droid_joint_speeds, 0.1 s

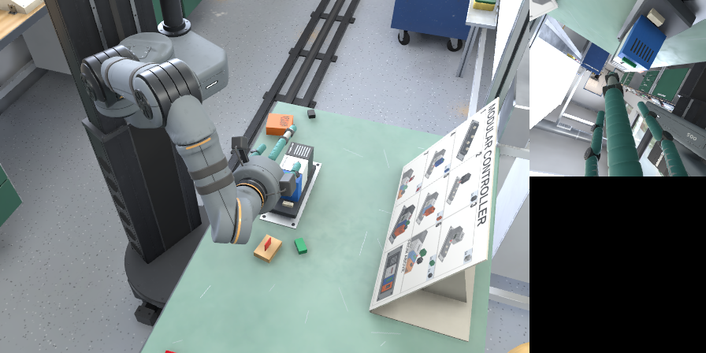R joints 57 -50 59 89 18 110 -83, 438 69 165, -40 86 -30, -14 -39 -91, 86. Torso joints 791. Camera 981 -504 934, -49 47 -74, 71 71 -3

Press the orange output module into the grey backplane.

[-0.06, -0.54, -0.96, 0.93, 0.53, -1.27, 1.67, 0.33, 0.000]
